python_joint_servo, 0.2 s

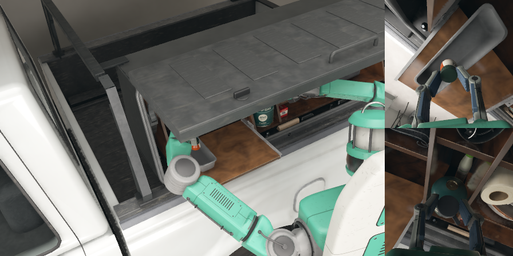R joints 113 14 92 81 69 62 52, 666 26 153, 75 34 -57, 41 -91 0, 40. L joints 125 42 70 70 -68 -103 -85, 576 397 97, 0 0 -100, 93 -36 0, 31. Torso joints 439. Base. Camera -637 643 1128, 77 -15 -62, -27 -96 -9
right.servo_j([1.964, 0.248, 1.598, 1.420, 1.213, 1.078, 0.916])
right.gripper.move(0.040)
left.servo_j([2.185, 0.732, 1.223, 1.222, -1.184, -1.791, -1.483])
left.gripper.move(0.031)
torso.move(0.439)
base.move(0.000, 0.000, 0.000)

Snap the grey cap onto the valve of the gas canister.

right.servo_j([1.974, 0.241, 1.593, 1.396, 1.214, 1.096, 0.924])
right.gripper.move(0.030)
left.gripper.move(0.000)
